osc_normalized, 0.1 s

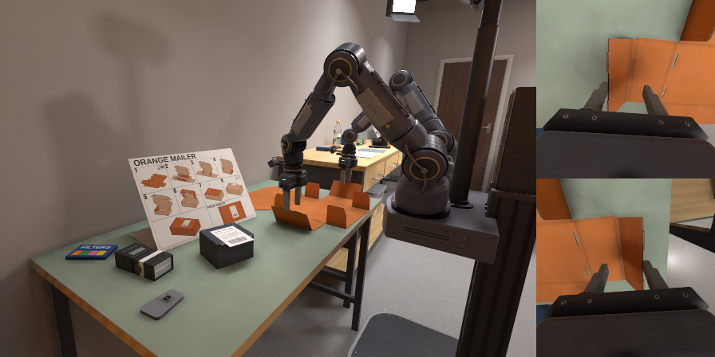R 445 -251 89, 0 5 -100, -3 -100 -5, 61. L 457 236 89, 0 -5 -100, -2 -100 5, 61. Base. Camera -46 1089 415, 57 -79 -23, -81 -59 2

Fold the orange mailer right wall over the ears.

[-0.004, -0.065, -0.004, 0.000, 0.000, 0.000, -0.09, 0.004, 0.098, -0.001, -0.005, -0.001, -0.013, -0.10, 0.000, 0.000, 0.000]
